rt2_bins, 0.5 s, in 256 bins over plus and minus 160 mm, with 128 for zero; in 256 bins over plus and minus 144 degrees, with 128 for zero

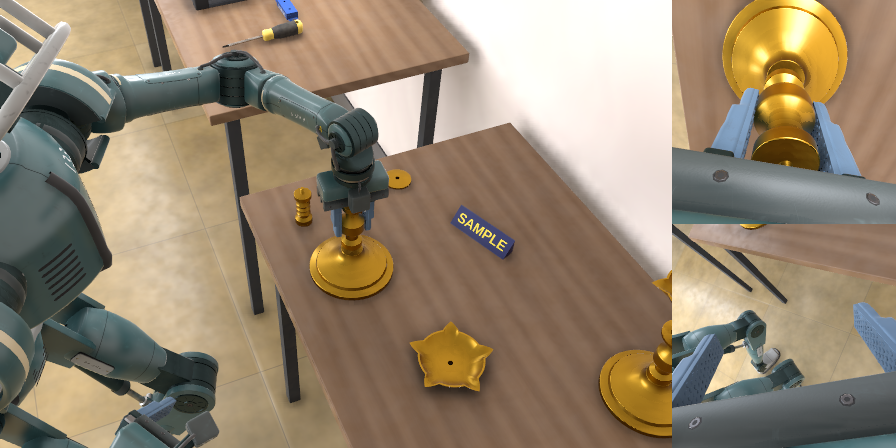R 345 -270 277, 23 70 -67, 84 -49 -23, 110. L 501 215 118, 0 1 -100, 95 33 1, 42. Base. Camera 507 -647 1032, -3 69 -73, 100 4 0

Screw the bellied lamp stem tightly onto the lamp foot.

0 128 128 128 128 128 128 0 128 130 122 128 128 128 180 128 128 128
